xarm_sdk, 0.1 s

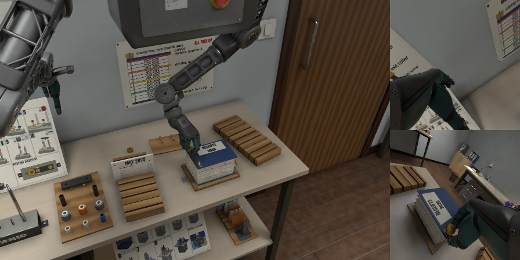R 83 -45 112, -1 3 -100, -90 -43 -1, 24, tips 15 27 124, 22 65 125, 6 67 125, -10 42 57. L 283 351 296, 0 0 -100, -100 0 0, 96, tips 15 12 123, 21 -106 124, 4 -106 125, -13 -107 122. Base. Camera -777 294 915, 73 -31 -61, -39 -92 0
right.set_servo_cartesian([83.0, -44.9, 112.5, -179.6, 2.0, -64.5])
right.set_gripper_position(215)
right.move_thumb(15.5, 27.0, 124.4)
right.move_index(22.0, 65.4, 124.6)
right.move_middle(6.4, 67.3, 125.3)
right.move_ring(-9.9, 41.7, 57.2)
left.set_servo_cartesian([282.9, 350.8, 295.8, 179.9, 0.3, -90.0])
left.set_gripper_position(850)
left.move_thumb(15.1, 12.0, 123.1)
left.move_index(21.1, -105.7, 124.2)
left.move_middle(4.0, -106.2, 125.3)
left.move_ring(-12.5, -106.9, 121.5)
base.move(0.0, 0.0, 0.0)

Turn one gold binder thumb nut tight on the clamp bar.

right.set_servo_cartesian([86.3, -54.6, 110.5, -179.8, 1.5, -36.5])
right.set_gripper_position(164)
right.move_thumb(14.6, 31.4, 124.3)
right.move_index(24.0, 68.4, 125.6)
right.move_middle(6.5, 62.9, 125.6)
right.move_ring(-10.0, 39.8, 66.3)
left.set_servo_cartesian([283.6, 347.4, 295.4, 180.0, 0.0, -90.0])
base.move(0.0, -0.5, 0.0)
